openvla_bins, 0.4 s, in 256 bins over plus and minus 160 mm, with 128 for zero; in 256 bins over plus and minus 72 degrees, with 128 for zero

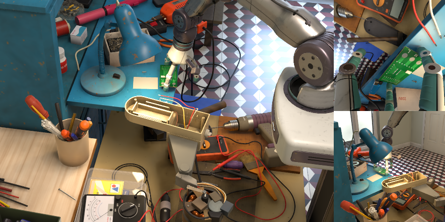R 31 -108 1709, -11 67 74, -99 -9 -7, 112, tips 0 -58 126, 56 32 124, -56 33 124. Camera 1103, 4 -73 -68

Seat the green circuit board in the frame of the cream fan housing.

137 121 83 134 112 115 192 128 128 127 129 129 125 127 129 125
